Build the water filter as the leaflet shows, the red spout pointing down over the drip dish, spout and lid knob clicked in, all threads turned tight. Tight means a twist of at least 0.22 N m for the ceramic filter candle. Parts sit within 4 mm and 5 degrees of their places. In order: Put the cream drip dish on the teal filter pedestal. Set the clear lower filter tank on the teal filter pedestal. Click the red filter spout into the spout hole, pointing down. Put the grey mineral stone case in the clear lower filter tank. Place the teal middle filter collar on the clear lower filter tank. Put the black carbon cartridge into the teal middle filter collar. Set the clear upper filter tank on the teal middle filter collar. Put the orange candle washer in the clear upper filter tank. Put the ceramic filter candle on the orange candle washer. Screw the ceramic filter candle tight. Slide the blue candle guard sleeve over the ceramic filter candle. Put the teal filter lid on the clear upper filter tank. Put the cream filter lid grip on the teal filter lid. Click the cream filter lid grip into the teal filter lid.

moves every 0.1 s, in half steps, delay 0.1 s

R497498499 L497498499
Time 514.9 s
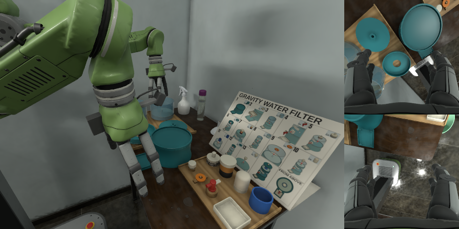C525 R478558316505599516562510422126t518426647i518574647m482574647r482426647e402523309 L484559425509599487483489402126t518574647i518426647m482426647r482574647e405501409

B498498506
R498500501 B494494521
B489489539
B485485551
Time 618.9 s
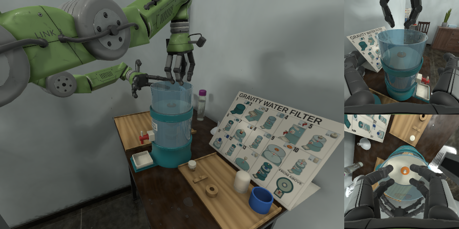C525 R508529391508599507441510420035t518475646i518526646m482526646r482474646e463496328 L480546415571517432431500428126t519592635i518408635m482408635r482592635e392535392

R573496446505512496500
R569526443501510502500
R569550443496510506500
R566566445495510509500
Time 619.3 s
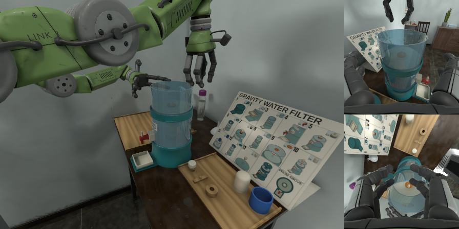C525 R525531379510599509434513426035t518475646i518526646m482526646r482474646e468498323 L480545414571517432431500427126t519592635i518408635m482408635r482592635e392535392

R561574444495508509500
R554580447496506506500
R548584450497506503500
R545588451497506503500
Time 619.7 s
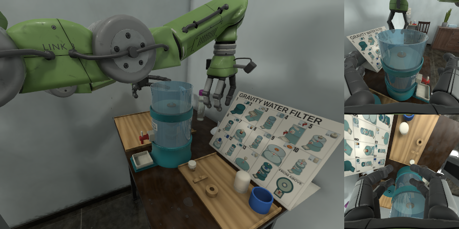C525 R538548368504600505430506429036t518475646i518526646m482526646r482474646e475504320 L480546414571517432431500427126t519592635i518408635m482408635r482592635e392535392

R544590454497504503500
R544590456498504501500t500494500i500506500m500506500r500494500 L497498499
R543592456498504501500t500491500i500508500m500508500r500492500
R540590455498504501500
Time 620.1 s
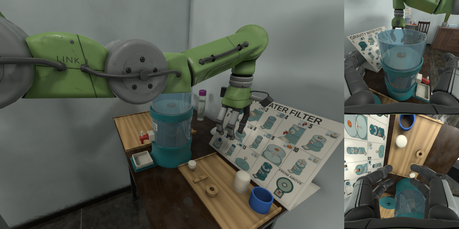C525 R548568358501600502427502432042t518471646i518529646m482529646r482471647e481512317 L480545414571517432431500427126t519592635i518408635m482408635r482592635e392535392

R541586457498504501500
R536576461
R528562469500502500500
R519544479
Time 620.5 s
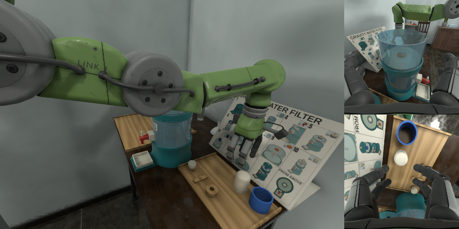C525 R557586350499600501425500433052t518466646i518534646m482534646r482467647e487516315 L480545414571517432431500427126t519592635i518408635m482408635r482592635e392535392

R512526486499502498500
R504510494
R499502498
hold
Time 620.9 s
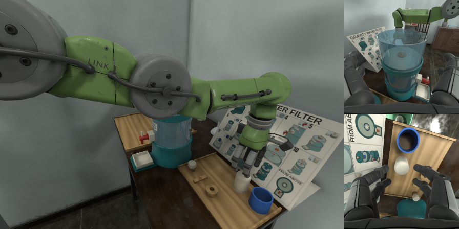C525 R559591347499600501425500434052t518466646i518534646m482534646r482466647e490517314 L480545414571517432431500427126t519592635i518408635m482408635r482592635e392535392

R497498499
hold
hold
hold
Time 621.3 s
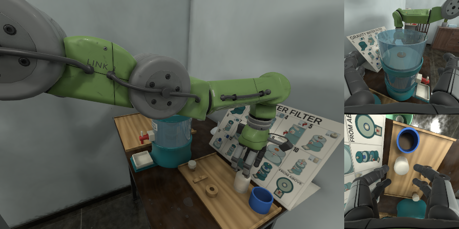C525 R559591347500600501425500434052t518466646i518534646m482534646r482466647e490517314 L480545414571517432431500427126t519592635i518408635m482408635r482592635e392535392

R496498502
hold
hold
hold
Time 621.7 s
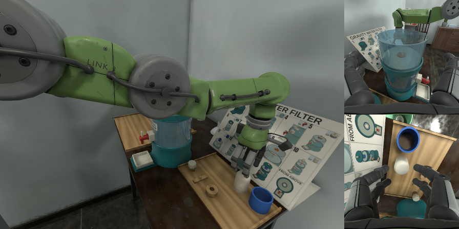C525 R559591347500600500425500434052t518466646i518534646m482534646r482466647e490517315 L480545414571517432431500428126t519592635i518408635m482408635r482592635e392535392

R497508499
R497520499
R497536499
R498550501498500501500
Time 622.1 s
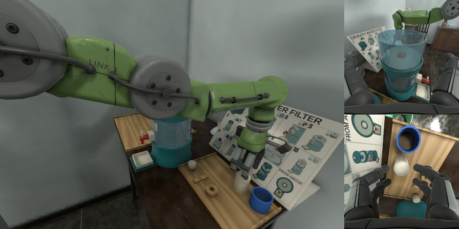C525 R559594348500600500425500434052t518466646i518534646m482534646r482466647e490517315 L480545414571517432431500427126t519592635i518408635m482408635r482592635e392535392

R498550501
R500540500
R497524499 L500500496
R497508499t500503500i500498500m500497500r500503500 L503500492
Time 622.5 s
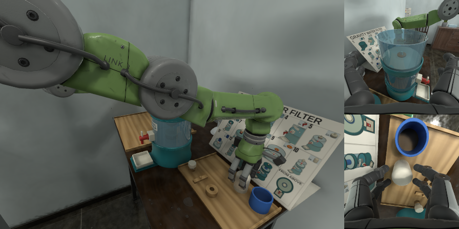C525 R559604348499600499425499434052t518466646i518534646m482534646r482466647e493518316 L480545414571517432431500427126t519592635i518408635m482408635r482592635e392535392

R497500499t500508500i500492500m500492500r500508500 L508500488
R497500499t500512500i500488500m500488500r500512500 L513502484
Rt500512500i500488500m500488500r500512500 L518504480500502500500
Rt500511500i500488500m500488500r500511500 L519504479
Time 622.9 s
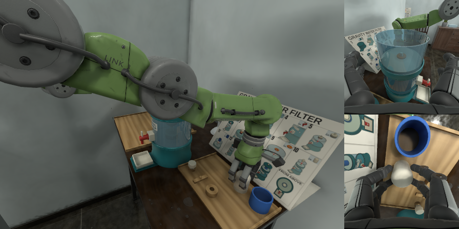C525 R559605348499600500425499434034t518475646i518525646m482525646r482475647e493518316 L482546412571517432431500428126t519592635i518408635m482408635r482592635e393535391

Rt500505498i500491497m500492497r500508497 L521504478
Rt500512495i500480492m500483493r500517493 L521504478
Rt500519491i500472487m500475488r500524488 L520504476
Ri500474488m500477490 L519506477
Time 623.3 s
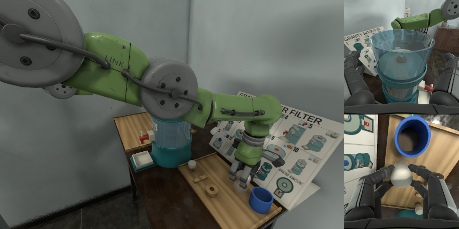C525 R559605348499600500425499434027t518478646i518522646m482519645r482481646e493518316 L488547407571517431430500428126t519592635i518408635m482408635r482592635e394536390

L518504480
Rt500517493r500522491 L515502483
R497492499 L510500487500500500500
R497484499 L503500492t500496503i500502501m500502501r500497502
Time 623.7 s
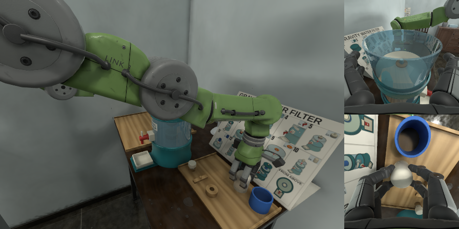C525 R559605348499600500425499434026t519479646i518521646m482519645r482482645e493518316 L492548403571517431430500428126t519592635i518408635m482408635r482592635e395536389

R494466502502496499500 Lt500490507i500507505m500508506r500491506
R492448506502492499500e486490497 Lt500487509i500512509m500512509r500488509e503502501
R483426516502482499500t499519492i500473488m500477490r500524489 Lt500488508i500512508m500512508r500489508
R473410529504472498500t499521490i500469485m500473487r500527487 Lt500496503i500512507m500512507r500489507
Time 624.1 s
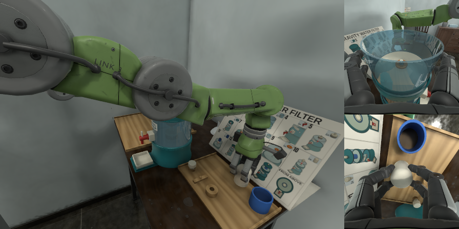C525 R558597349500600501428500431026t519479646i518521646m482518645r482482645e491518315 L492548402571517431430500428126t519582642i518416641m482416641r482583641e395536388

R467402535504466500500t499524489i500466482m500470485r500531484 Lt500495501i500511504m500510504r500491503
R465400541504464500500t500525488i500464481m500468484r500532483 L496500502t500483505i500528508m500526507r500475506
R465400541506462500500m500468483 Lt500471507i500545508m500543507r500457507
R465400541507462501500 Lt500470507i500545508m500543507r500456507
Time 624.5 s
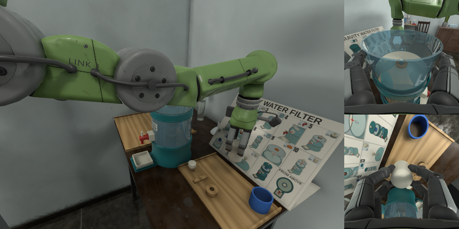C525 R551576357501600504447504415025t519480645i518521646m482518645r482482645e484515316 L492548403571517431430500428126t519581642i518420643m482422644r482579643e395536389

R467398540505462502500 L496498500r500456507
R465398541504462500500
R465400541504462500500 L496498502i500543508
R460402540504460500500e494442518 Lt500470508m500541507r500456507e502500504
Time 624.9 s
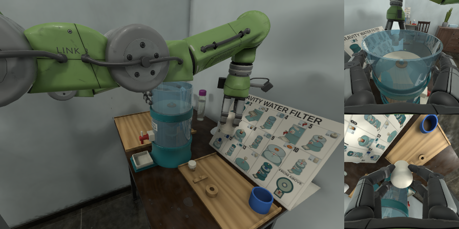C525 R544555365499600509473508404025t519480645i518521645m482518645r482482645e481507318 L492548403571517431430500428126t519580642i518420643m482422644r482578644e395536389

R459406541506460500500e492442516 Le503502503
R456416540506462500500
R454422541506462498500
R452428541505462496500 L499498498
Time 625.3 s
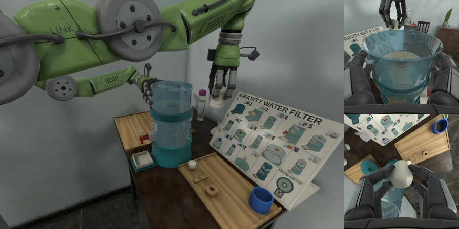C525 R535536374497599512502512401025t519480645i518521645m482518645r482482645e478496321 L492548403571517431430500428126t519580643i518420643m482422644r482578644e395537389

R448436541505464496500t499524488i501464481m501469484r501532483
R445444540505464496500
R444456538505462496500e484486518
R445468536502462495500e486500519 Le503498503
